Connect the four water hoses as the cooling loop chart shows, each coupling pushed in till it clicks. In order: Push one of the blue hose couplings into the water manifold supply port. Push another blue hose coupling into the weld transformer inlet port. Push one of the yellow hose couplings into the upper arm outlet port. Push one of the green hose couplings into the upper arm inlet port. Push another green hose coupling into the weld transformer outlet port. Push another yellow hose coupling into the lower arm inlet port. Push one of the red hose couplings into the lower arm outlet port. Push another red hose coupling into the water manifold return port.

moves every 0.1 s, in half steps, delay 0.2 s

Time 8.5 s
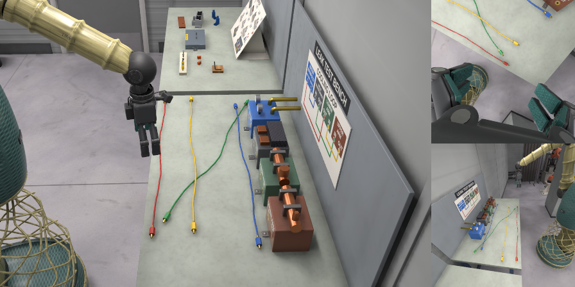C538 R455681486500600499529499404112e346575495

hold
B500500502
B500500509
B500500519
B500500528
R501500504 B500500536
B500500544
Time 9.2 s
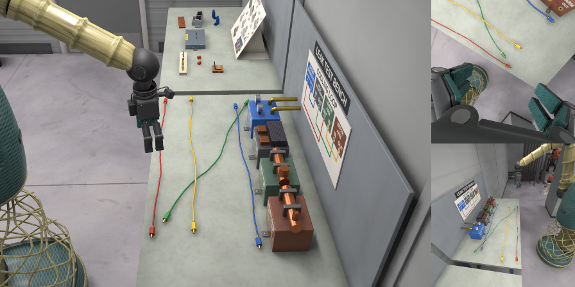C538 R457681495500600500534499406112e348574499

R499500504 B500500552
B500500559
R499498504 B500500565
B500500571
B500500575
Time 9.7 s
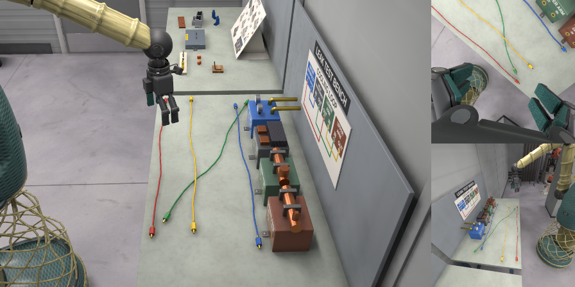C538 R462681533500600500552499415112e355575514

R499500502 B500500578
B500500580
B500500582
R499498502 B500500582
B500500581
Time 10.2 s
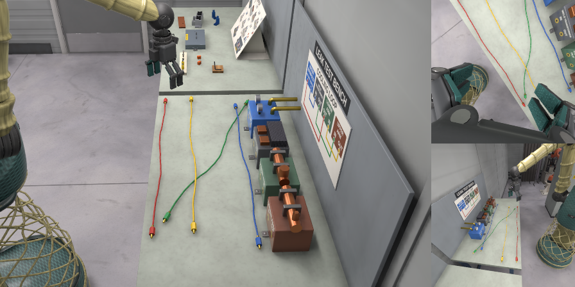C538 R456681587500600500575499434112e359575537

B500500579
B500500576
B500500571
R499500498 B500500566
B500500561
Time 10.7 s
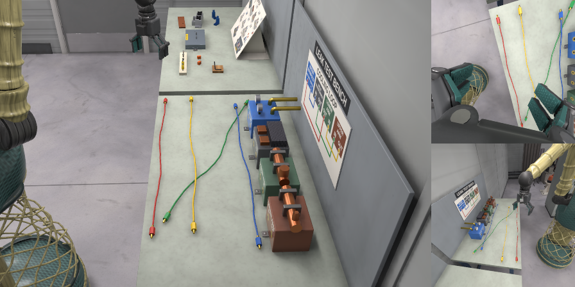C538 R435681636501600500591499458112e356575560

B500500554
B500500546
R501498497 B500500538
B500500530
R501500497 B500500521
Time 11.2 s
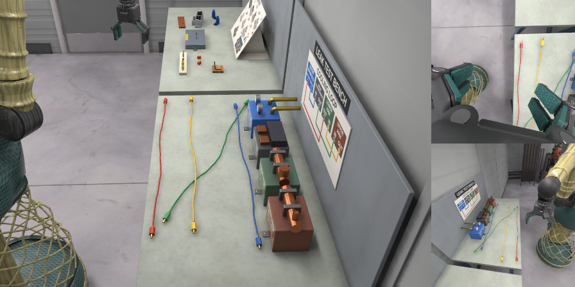C538 R413681664501600500597499476112e350575574

R501500497 B500500511
R503500497 B501500502
B503500493
R500500500 B505500483
B508500473
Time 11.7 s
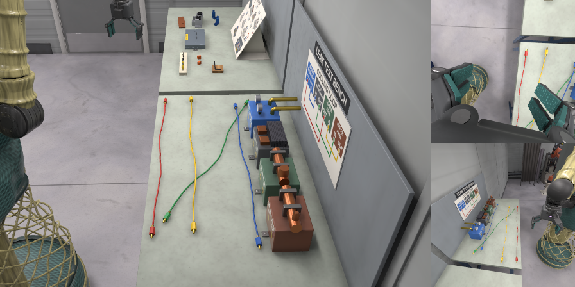C538 R410681668501600500598499479112e350575577

R501500497 B511500464
B514499456
R502500499 B517499448
B519499442
R500500500 B521499436
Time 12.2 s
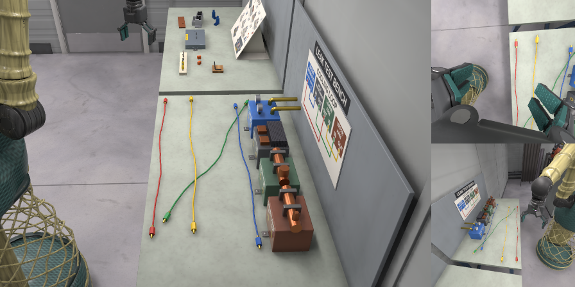C538 R429681654501600500594499466112e356574573

B523499430
R501498497 B524498425
B525498422
B526498421
B527498420
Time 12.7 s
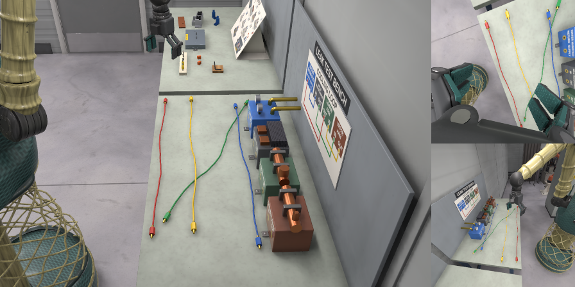C538 R458681622500600500581499442112e367574562

B527498419
B526498420
B525498422
B525498425
B524498430
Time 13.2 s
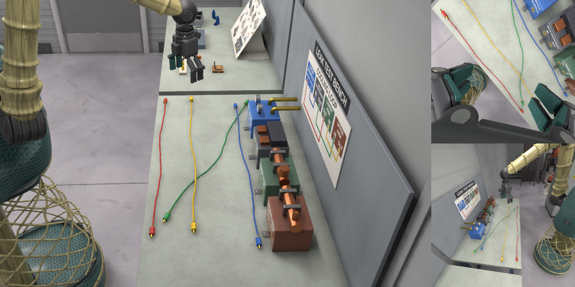C538 R480681577500600500560500420112e375574548

B521498435
R499500502 B519499441
B517499448
B515499454
B512499462
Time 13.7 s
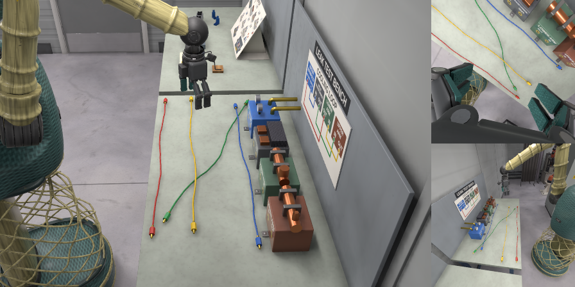C538 R487681540500600500539500408112e378574536

R500500502 B509499472
B506499481
R499498504 B503499490
R499498504
hold
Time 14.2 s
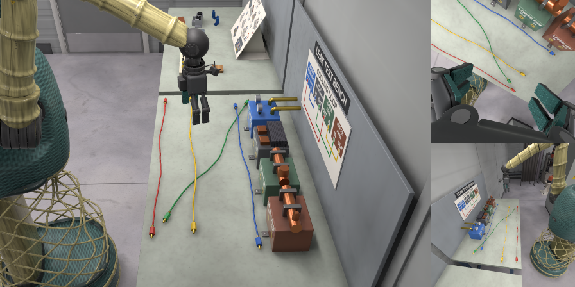C538 R487681525500600500531500405112e378574531

hold
hold
R504512525500494500500 B500500500
R511526550500486500493
R515538575500480500500
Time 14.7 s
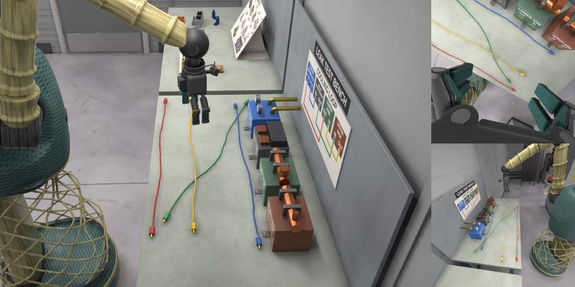C538 R488682526500600500532499405112e379575532

R519546588500478498494
R518548594502476498500
R518548594502476498496
R520548594502476498500
R520548594502474498496
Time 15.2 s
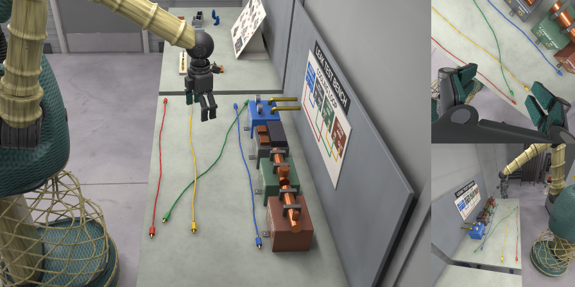C538 R492694549501600500551499414097e388578538

R520548594502474498500
R520548594502476498497
R520548596502476498500e545526539
R520548596502476498496
R518548594502476498500
